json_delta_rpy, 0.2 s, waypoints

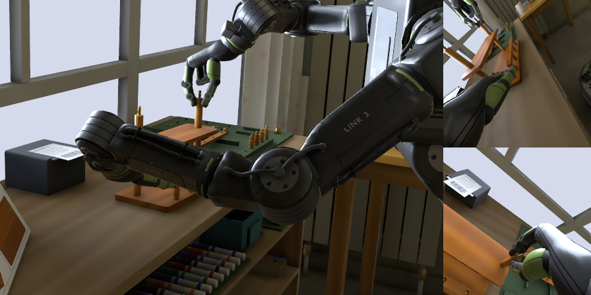R 420 -263 169, 5 -1 -100, 91 -41 5, 7, tips 13 37 124, 23 57 125, 7 61 125, -10 43 56, -22 42 51. L 504 63 18, -4 -15 -99, 23 96 -16, 28, tips 56 -104 74, 26 -141 100, 4 -153 102, -18 -145 97, -40 -123 85. Base. Camera 372 1247 469, 0 -97 -26, -100 -1 6

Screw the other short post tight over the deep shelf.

{"right": {"position": {"x": 0.4, "y": 0.6, "z": 0.2}, "rotation": {"roll": -0.6, "pitch": 0.8, "yaw": -4.3}, "grip": 0.13, "thumb": {"thumb_x": 0.6, "thumb_y": -3.8, "thumb_z": 0.4}, "index": {"index_x": -0.2, "index_y": 4.0, "index_z": 0.9}, "middle": {"middle_x": -0.4, "middle_y": 3.9, "middle_z": 0.4}, "ring": {"ring_x": -0.1, "ring_y": 0.3, "ring_z": -0.2}, "little": {"little_x": 0.5, "little_y": -0.5, "little_z": 0.3}}, "left": {"position": {"x": -3.9, "y": -8.1, "z": -6.0}, "rotation": {"roll": 0.0, "pitch": -0.3, "yaw": 0.1}, "thumb": {"thumb_x": 0.1, "thumb_y": 0.2, "thumb_z": 0.6}, "index": {"index_x": 0.3, "index_y": -2.5, "index_z": -3.8}, "middle": {"middle_x": 0.1, "middle_y": 0.5, "middle_z": 0.5}, "ring": {"ring_x": -0.7, "ring_y": 0.4, "ring_z": 0.1}, "little": {"little_x": -0.1, "little_y": -0.4, "little_z": -0.8}}, "base": {"forward": -0.3, "left": -0.2, "turn_left": 0.0}}
